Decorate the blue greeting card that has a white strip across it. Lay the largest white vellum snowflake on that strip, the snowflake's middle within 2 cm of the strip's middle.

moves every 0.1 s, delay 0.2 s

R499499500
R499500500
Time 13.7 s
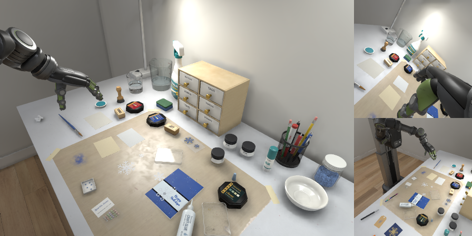C535 R426583395500600500577500564084t516498613i525600610m507602614r489602610l471598591e399513303

Re500497501
Re500494503
Re501491504
Re501489505
Re501486506
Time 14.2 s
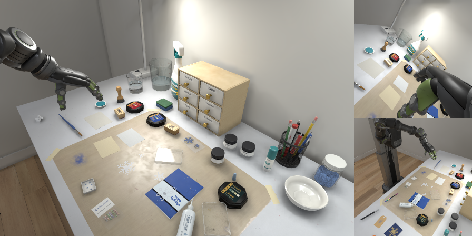C535 R426583395500600500577500564084t516498613i525600610m507602614r489602610l471598591e399512303

Re502484507
Re502483508
Re501482509
Re501482510
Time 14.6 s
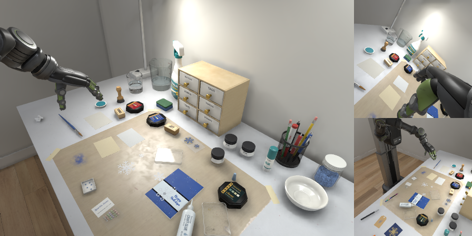C535 R426583395500600500577500564084t516498613i525600610m507602614r489602610l471598591e399507306

Re502482510
R499500500e502483510
Re501484510
Re501486509
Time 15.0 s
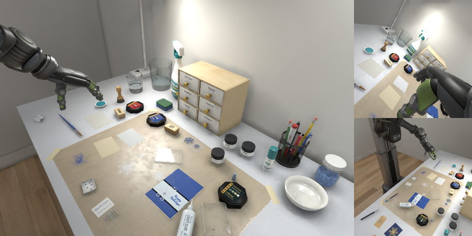C535 R426584395500600500577500564084t516498613i525600610m507602614r489602610l471598591e400500309

Re501488508
R499498500e501489507
Re501491506
hold
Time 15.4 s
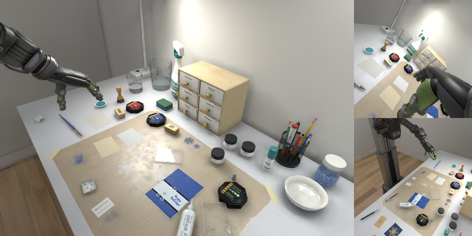C535 R426584395500600500577500564084t516498613i525600610m507602614r489602610l471598591e400494313

Re501497502
hold
hold
hold
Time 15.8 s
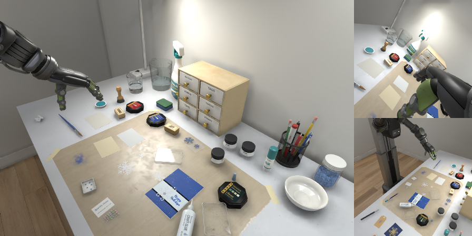C535 R426584395500600500577500564084t516498613i525600610m507602614r489602610l471598591e401491315

hold
Ri498500500m499489500r500496501
Ri495500500m499468493r499474502l500488505
Ri494500499m499454475r499450487l502463502
Ri494500499m500461460r499449462l504449483
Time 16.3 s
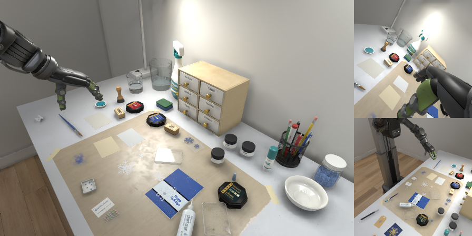C535 R426584395500600500577500564084t516498613i524600610m506596615r489599611l471597591e401491315

Ri498501500m500479465r500471453l503460465
Ri498501500m500495481r500494468
Rm501499493r501501488l500497481
Rm501499497r500500496l500500494
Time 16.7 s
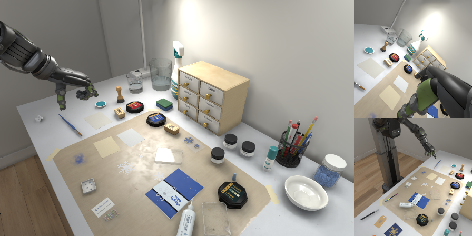C535 R426583395500600500577500564062t516498613i518601609m506551575r487544572l474544570e401491315

R501502499499499499500t500504500i499496501r500500497l500500496
R506510494495497498500t500510500i499491503
R513521489491495497500t500512500i499490503
R521530485488493495500t500511500
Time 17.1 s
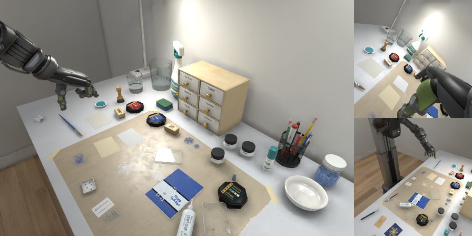C535 R427584394500600499576500565058t516500613i517598609m507550571r488546564l474543559e401491315

R525536481486491494500t500511500i500491502
R528539479486491494500t500510500i500488502
R528539477487492495500t500509500i501488501
R529537477490493496500t500508500i501489501
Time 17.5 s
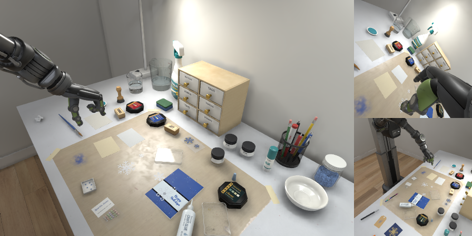C535 R436597387508598482569508572038t516514614i517587612m507550571r488546564l474543558e403497318

R529535476493495497500t500507500i501491500
R529533476495497498500t500508500i501493500
R527529478i500497500
R522522482499499499500
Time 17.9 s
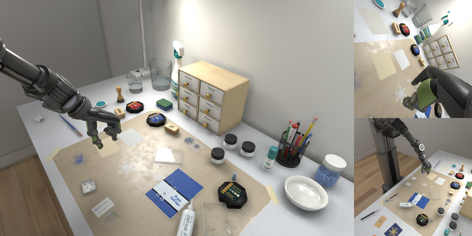C535 R448612378514594470563514576022t516523614i518573613m507550571r488546564l474543558e408506321

R516515487t500502499i500501500
R507507493t501513497i501489499m500500498r500500499l500501499
Rt500502500i500499500m500501500r501500500l500501500
Rt500501500i500501500
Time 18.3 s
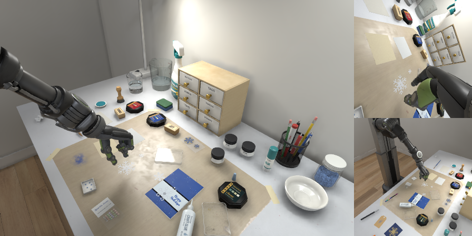C535 R457621371515594469562516577016t516528613i518571613m507550571r488546564l474543558e411514320

Rm500500501l500500501
hold
Rr499500500
hold
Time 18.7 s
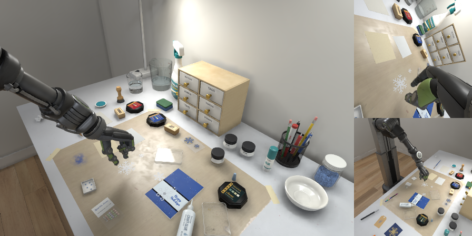C535 R457621371515594469562515577012t516531613i518570613m507550571r489546564l474544558e411514320

R498498501
hold
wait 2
R499508500
R500517501
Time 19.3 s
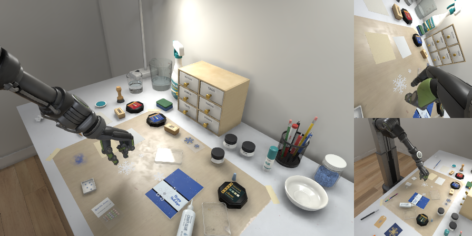C535 R457621371515594469562515577013t516531613i518570613m507550571r488546564l474544558e411514320

R500525501
R501524501
R500520500
R500513500
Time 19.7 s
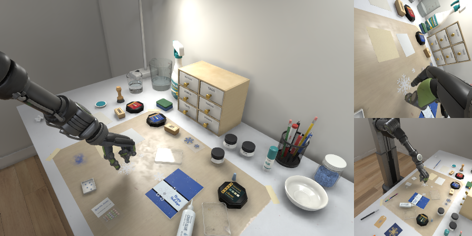C535 R457628371515594469562516577013t516531613i518570613m507550571r488546564l474544558e411519322

R499506501
hold
hold
R488502500500497500500
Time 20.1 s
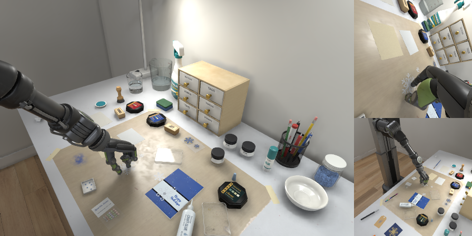C535 R458632371516594469563515577012t516531613i518569613m507550571r488546564l474544558e412524323

R476501499500494501500i500502500
R466501499500492501500
R462501499500491502500
R460501499500490502500
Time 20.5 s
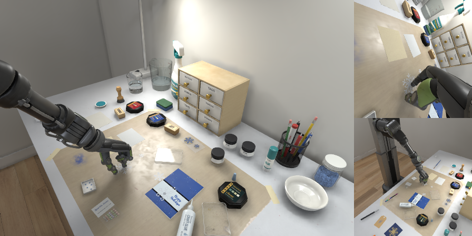C535 R452632371517594470559514580013t516531613i518571613m507550571r488546564l474544558e412522323

R459501499500490502500
R460501498499490501500i500499500
R460502498499490501500
R461502496500490502500e504500491
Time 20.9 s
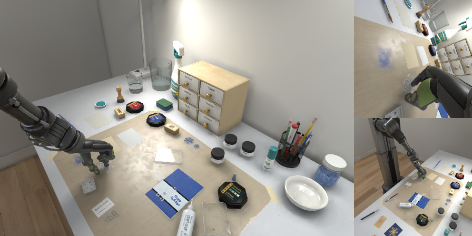C535 R437632372520594474548514587013t516531613i518571613m507550571r488546564l474544558e413519320

R461502493500490502500i500499499e505500489
R463502487500490502500i501498499e505499488
R463502483499490502500i501497499e504501490
R465501480499490502500i501496500
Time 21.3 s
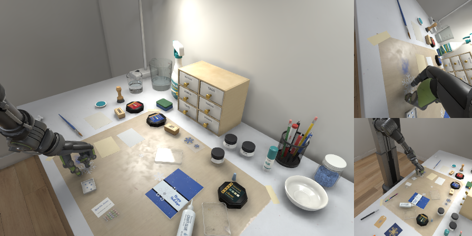C535 R423632370522595477535514592013t516531613i518570613m507550571r488546564l474544558e414519317

R467501479499490501500i501495500
R471501480500491501500i501494499
R477501484500493501500i501495499
R486501491i501496499
